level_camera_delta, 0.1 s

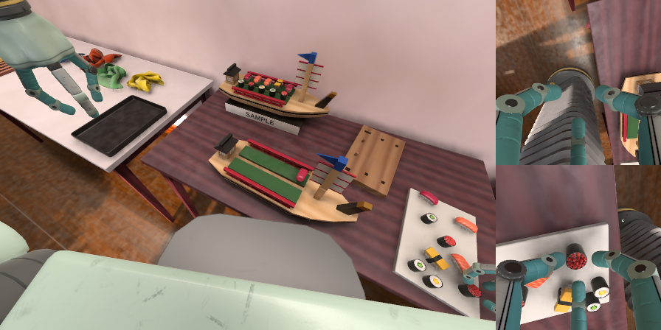R 567 525 11, -18 98 -5, -95 -19 -27, 37, tips 0 -26 147, 23 13 147, -23 14 147. L -340 228 323, 0 100 0, 20 0 98, 46, tips 0 31 146, 27 -16 147, -26 -16 147. Base. Camera 587, 0 81 59, 100 0 0

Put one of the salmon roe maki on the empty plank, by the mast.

R498518499500500501501i500500500m499500500 L500500500500500500501t500500500i500500500m500500500 B500500500
